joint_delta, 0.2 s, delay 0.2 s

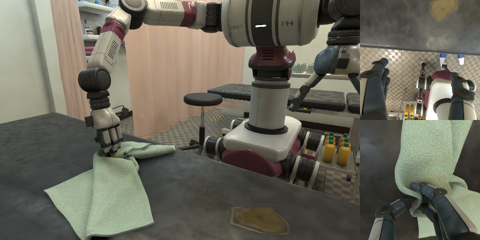R joints 123 33 31 71 -45 -40 -79, 679 -325 601, -1 15 -99, 0 99 15, 0, tips 0 -14 140, 23 -10 141, 0 4 148, -23 -10 141. L joints 159 45 31 138 92 52 -13, 453 235 774, 0 0 -100, 0 -100 0, 126, tips 0 76 145, 23 -74 147, 0 -74 147, -23 -74 147. Torso joints 74. Camera 1063 234 908, -77 -56 -30, -58 81 -1

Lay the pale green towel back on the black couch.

R503500496507496509505542t500482505i500539505m500526498r500537505
